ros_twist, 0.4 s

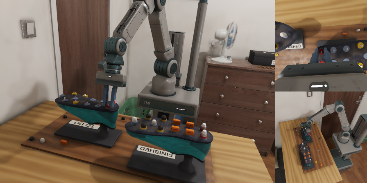R 564 -127 1007, 29 2 -96, 7 -100 0, 18. Base. Camera 1203 183 1334, -89 -27 -36, -31 95 6

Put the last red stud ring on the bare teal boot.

twist: {linear: {x: 0.000, y: 0.000, z: -0.004}, angular: {x: 0.00, y: 0.00, z: 0.00}}
gripper: {position: 0.028}
cmd_vel: {linear: {x: 0.000, y: 0.000}, angular: {z: 0.000}}
